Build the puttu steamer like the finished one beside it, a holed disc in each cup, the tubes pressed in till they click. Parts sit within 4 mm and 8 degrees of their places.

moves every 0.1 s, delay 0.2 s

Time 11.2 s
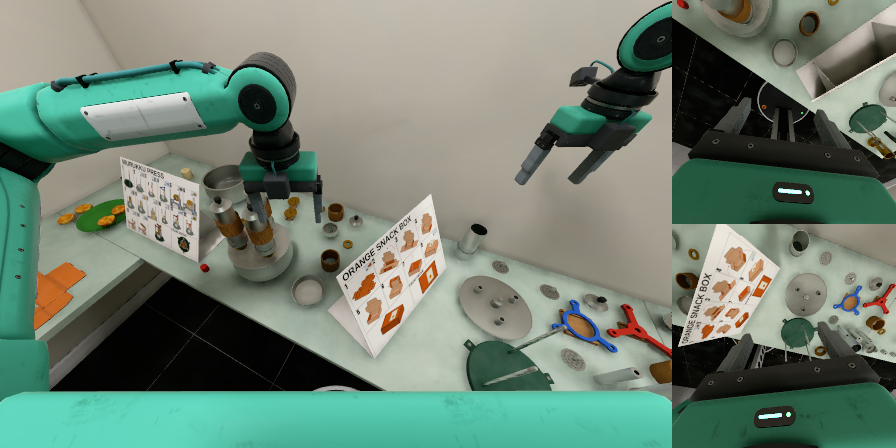C547 R600570341500600501600500503096e650530264 L473581328500600500600500501094e381539317 E500547

R510534492500494500492 L450512516500501500493e465513471
R510535492500495500500 L450511516
R509535491500495500492e506523493 L450511516501500501492
R509534492500495500500e506523492 L450512516
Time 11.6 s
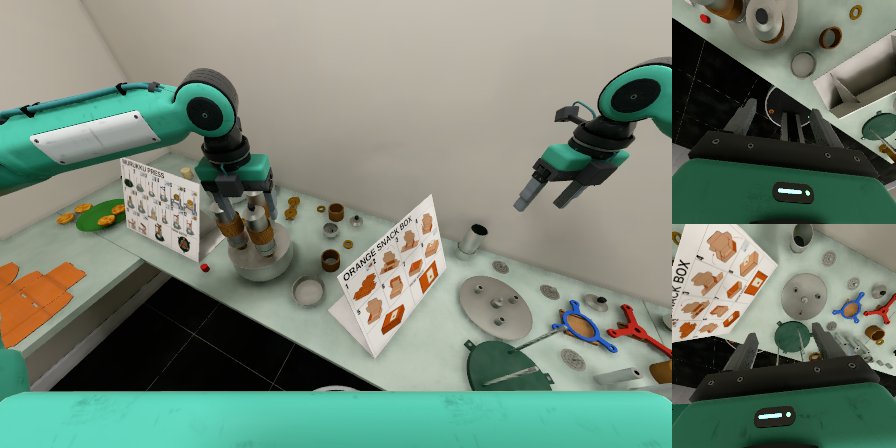C547 R604585339500600500599500512080e654539260 L451587335501600499600499500079e364546305 E500547

R510534493500494500492e505522492 L450512516500500500493
R509534492501494500500 L449512516
R509535492500495499493 L449512517501501501493
R509534492500495499500 L450511516
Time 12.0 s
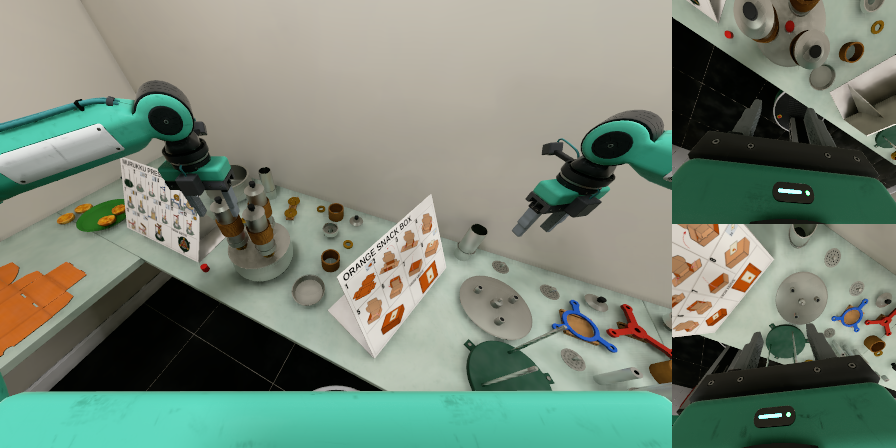C547 R609601336499600500598501520064e657549256 L428592343501600500600499500064e352552291 E500547

R510535492500495500492 L450512516500500500492e489503480
R510535492500495500500 L451514517
R510534493500494500494 L453516516501500500493
R510534493500494500500 L455523515
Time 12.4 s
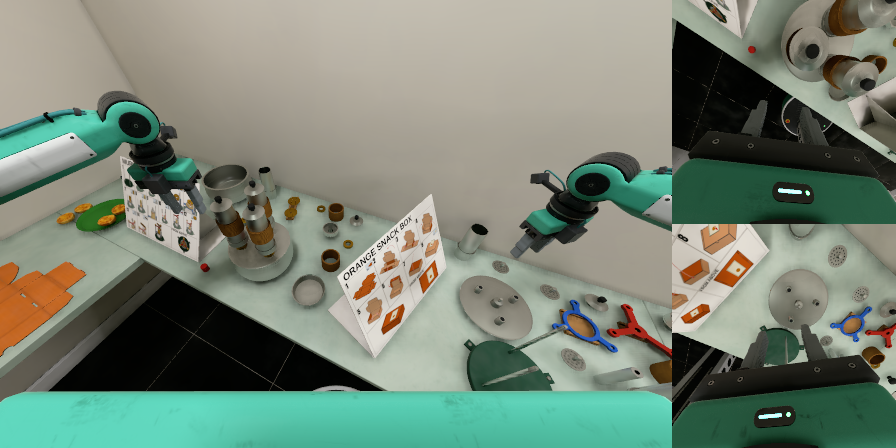C547 R614619332500600500596500529049e659556250 L403598352501600500600499499049e345555279 E500547

R509534492501495500500 L458529514500500501497
R509535492501495500500 L466537511
R509535493500495500500 L473543509
R509535493500495500500 L481548506501500500500e500511499
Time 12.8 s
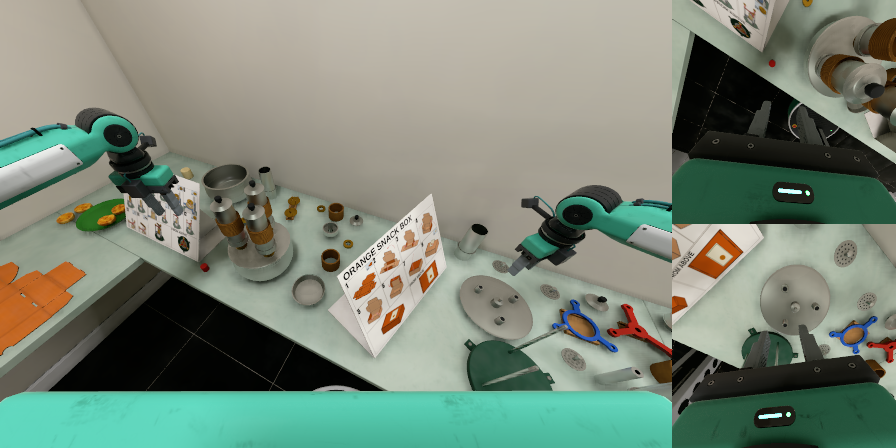C547 R618633330500600500593500536043e659559248 L386608358501600499600499499039e343559275 E500547

R508535493500495500500e500498503 L488552503e501510503
R507535494500495500500 L494553501
R506534495500495500500 L499552500
R504529497500496500500e499509508 L501550499501501500500e504509505
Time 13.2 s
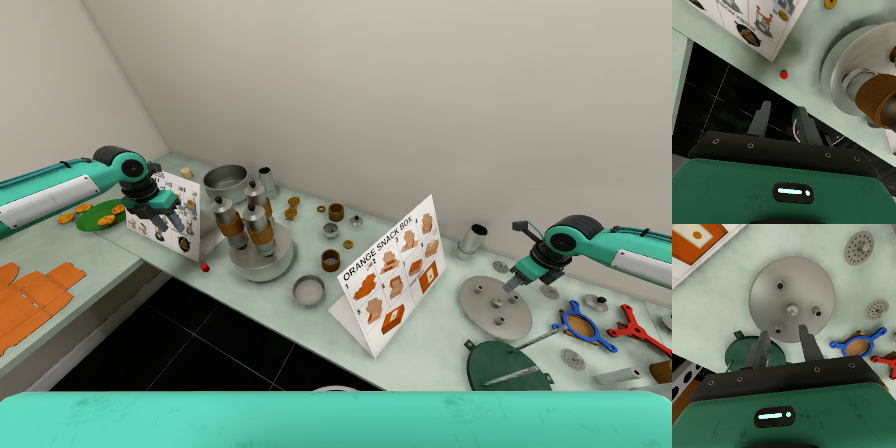C547 R622652327500600500590500544043e659560250 L376633361500600499600500499039e343566275 E500547

R502523498e499510507 L501545499e506514509
R501516498e499506507 L500532499500500500500e505513507
R500509499 L500520498
L500508499
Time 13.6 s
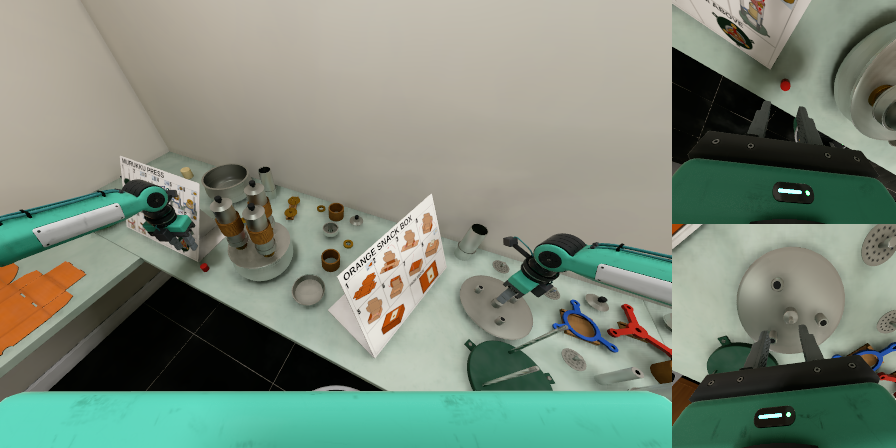C547 R624663326500600499588500548043e658563252 L376652361500600500600500498039e344570278 E500547

R499500499
L500499499
hold
hold
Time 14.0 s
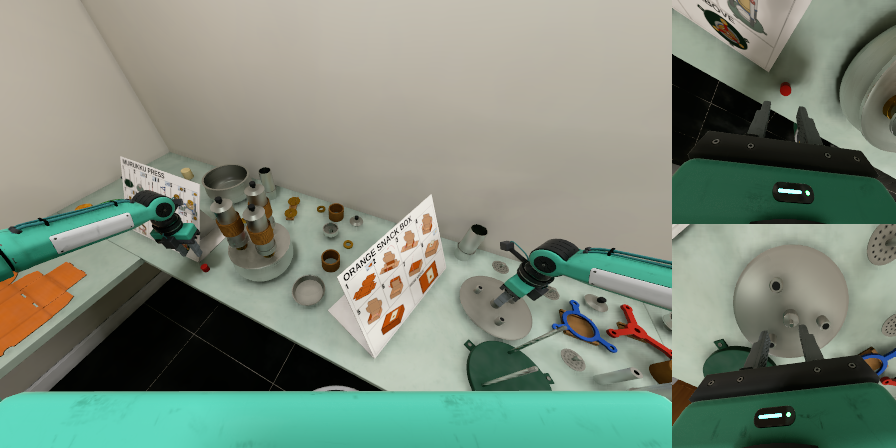C547 R624666326500600500588500548043e658564253 L376658361500600500600500498039e345572279 E500547

hold
hold
R500498499 L500498498
hold
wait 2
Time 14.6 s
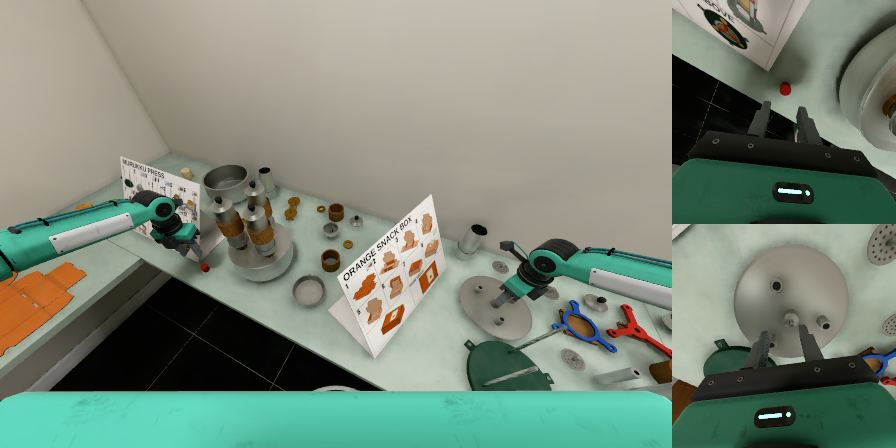C547 R624666326500600500588500548043e658564253 L376658361500600500600500498039e345572279 E500547

R503502501 L500505499
R506505504 L501513499
R505510505 L501525499
R504515504 L501535499
R502520501 L501537499
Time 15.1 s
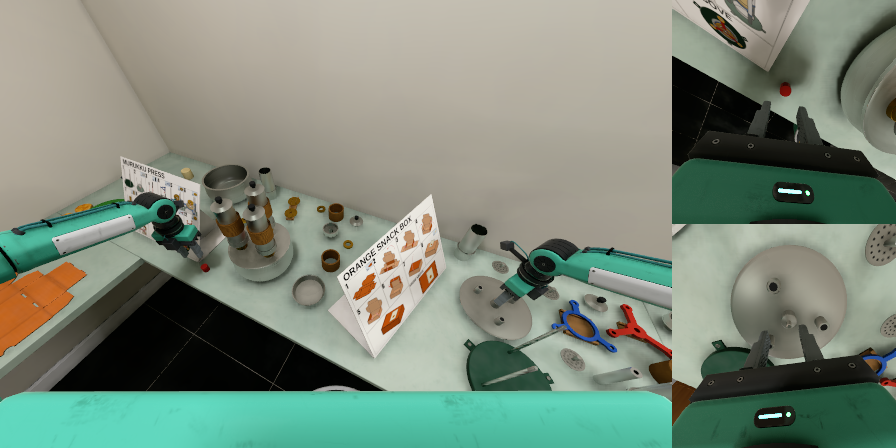C547 R625667327500600500588500548043e658564255 L376661361500600500600500498039e346573279 E500547

R501521499 L501533499
R500517498 L501524499
R500512499 L500515499e505504507
L500506499
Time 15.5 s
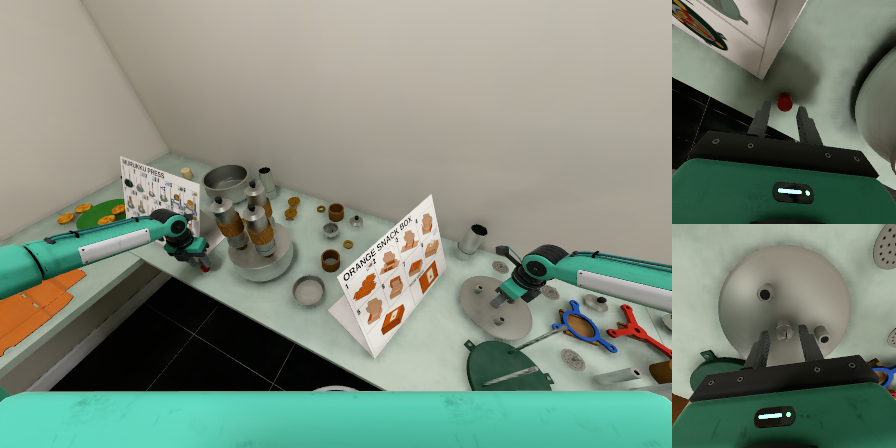C547 R626676328500600499588500548043e657566259 L377677361500600500600500498039e349579282 E500547

R500501499 L500500499
hold
hold
R500499499501499500460 L500500500500500500461
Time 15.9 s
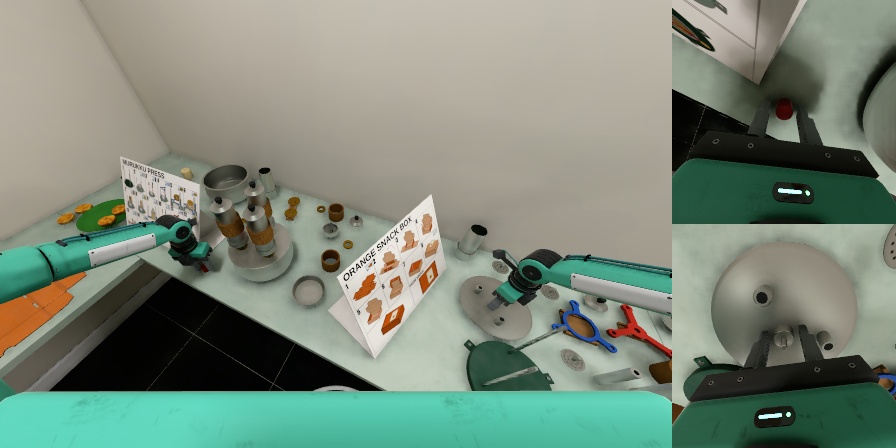C547 R626679328500600500588500548043e656567261 L377681361500600500600500498039e349580284 E500547

R500499499501499500460
R500499499500500500463 L500499499
hold
R500498499
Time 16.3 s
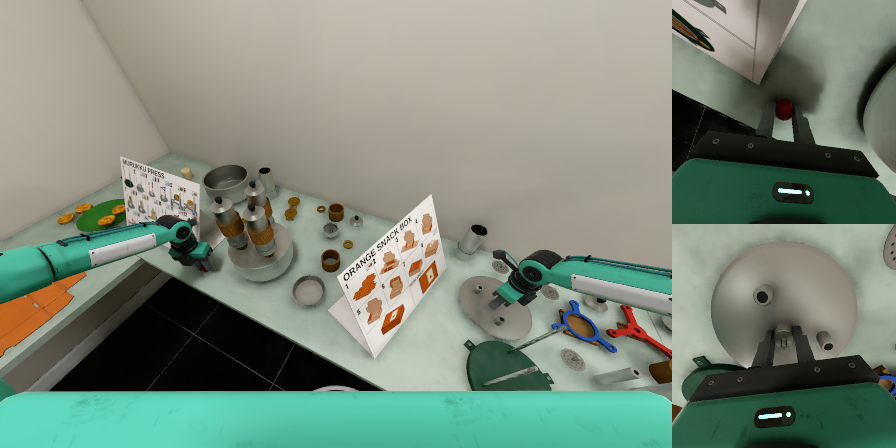C547 R626679328500600500587500549027e657567261 L377681361500600500600500498023e350581284 E500547

R500492499 L500496499
R500483499 L500493499
R499467500 L499487499
R498452500 L499482499
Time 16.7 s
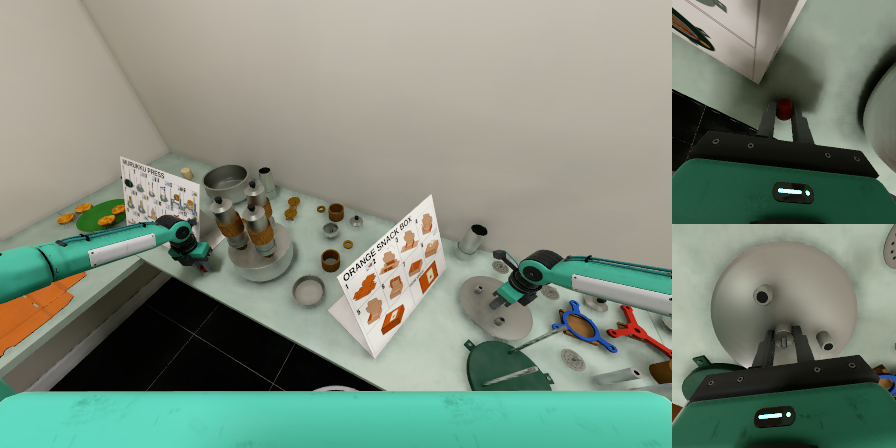C547 R626678328500600500587500549027e657566260 L377680360500600500600500498023e349580283 E500547

R497445500500501500500 L499475499
R495445500500502500500 L499471499
R484449503500504500500 L500468499
R472454506501507500500 L499468499
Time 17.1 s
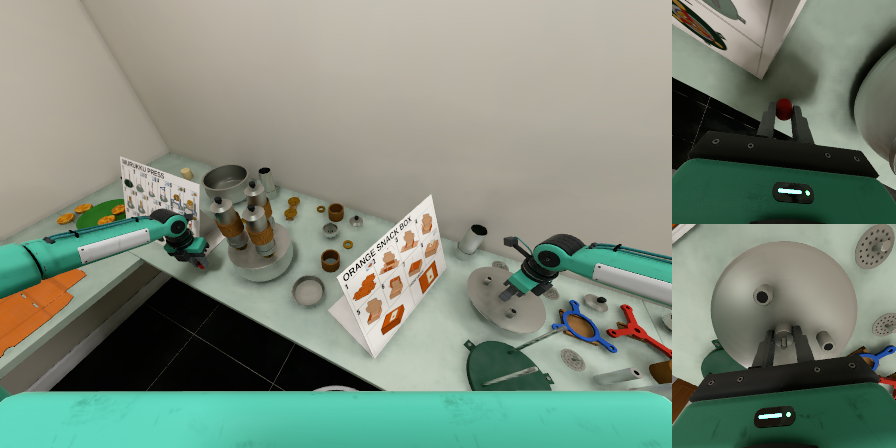C547 R626661328500600500588500548027e658563251 L376673361500600500600500498023e347577282 E500547

R465458508501508500500 L499471498
R461460507500508500500e496491522 L500474496e498496498
R458462507500507500500 L501477488e494490490
R458463508500507500500 L503480480e492489485
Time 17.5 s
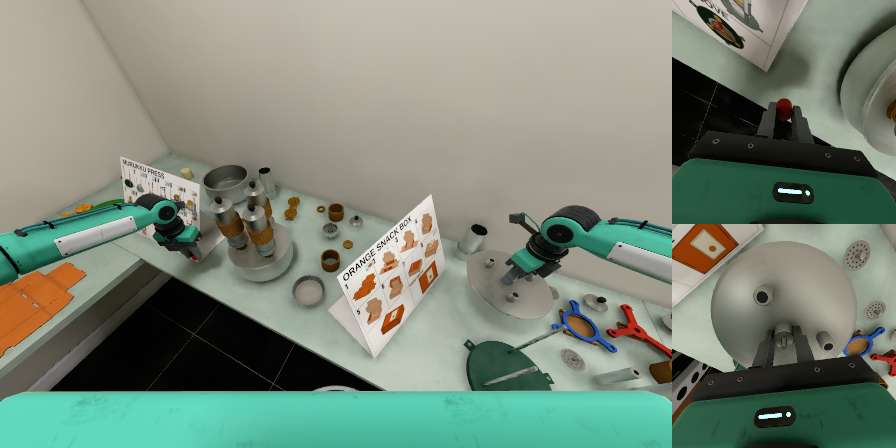C547 R615641330500600500592500539027e658562251 L376659360500600500600500498023e345573278 E500547

R458465507500508500500 L505483474e491491481
R457464508501508500500 L506486470
R458465508500507500500e487484536 L506489468
R458465508500507500500e485481537 L506490468
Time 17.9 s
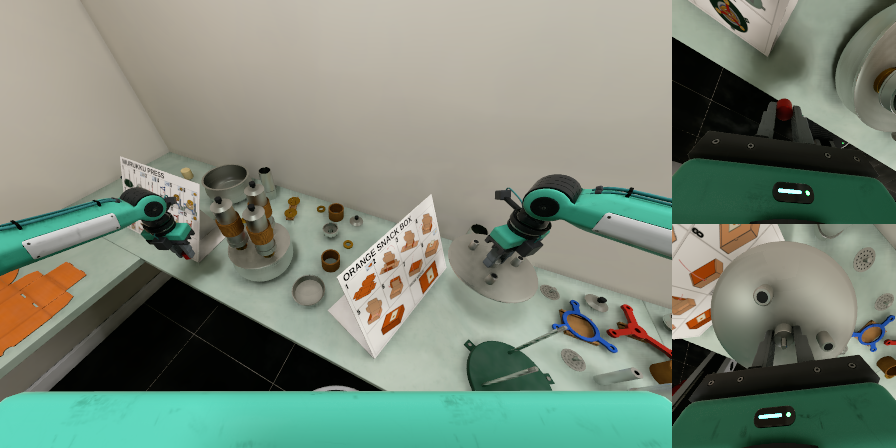C547 R595624334500600500597500526027e655556266 L379649351500600500600500498023e341568269 E500547

R458465508501508500500e482482537 L506491467
R458466507501508500500e480481536 L506492467
R458465507500507500500e477479536 L506493468
R459465508500507500500e476478534 L506493470
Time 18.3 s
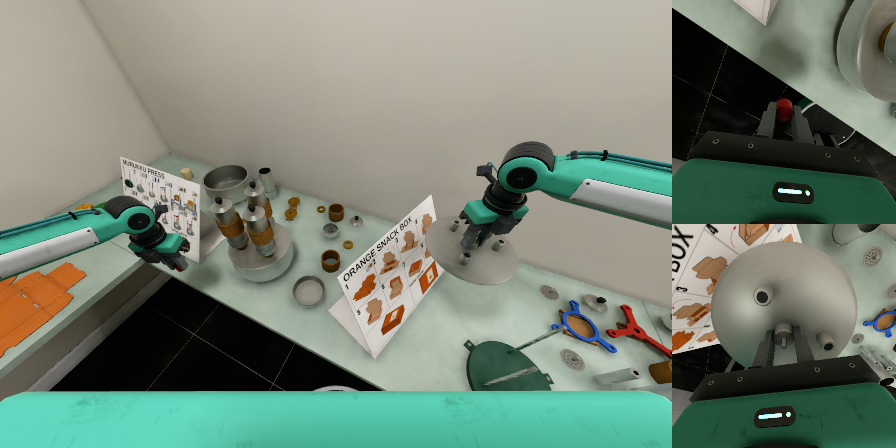C547 R576609338501600500599499514027e648548282 L381646337500600500600500498023e337566257 E500547

R461467507500507500500e475479531 L505494475
R464470506501507501500e475481527 L504495480
R474477504501505501500e481486519 L503497486
R485485502500502500500e488491512 L502498491
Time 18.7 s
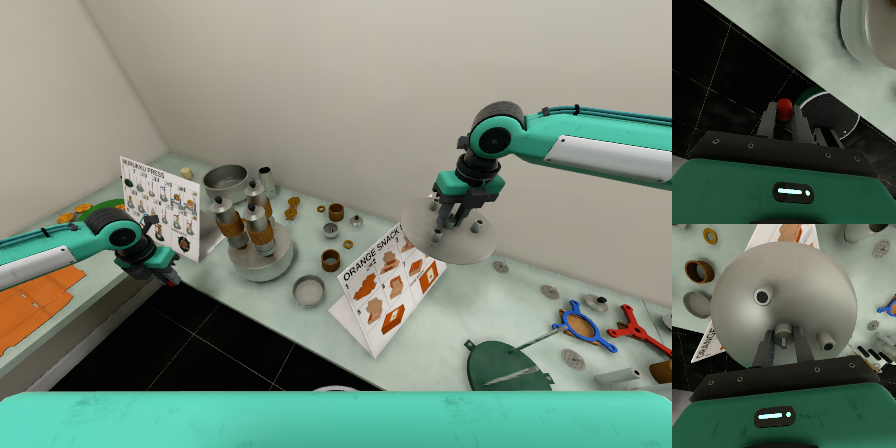C547 R560597341501600500600499504027e639540293 L384643327500600500600500498023e336564250 E500547

R495493500500501500500e494497506
R500496500e498499502 L501498498
Re500499500
hold
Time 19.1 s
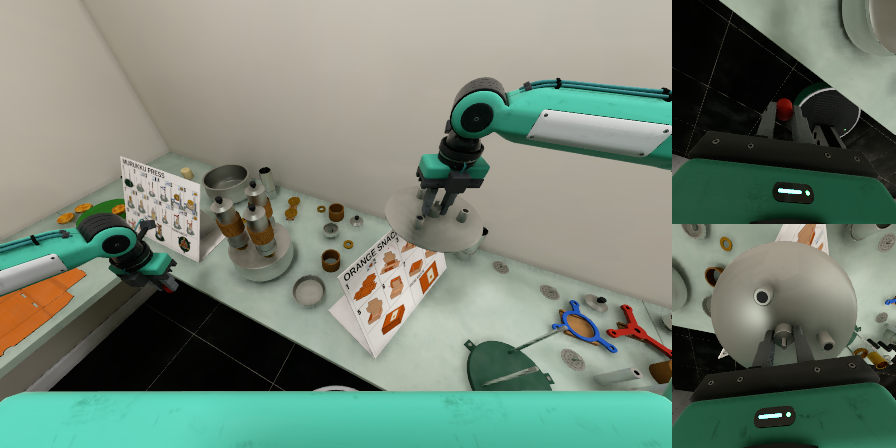C547 R552591343500600500600500499027e634536299 L385643323500600500600500498023e336564247 E500547

hold
B502503500
B507508500
B512514500
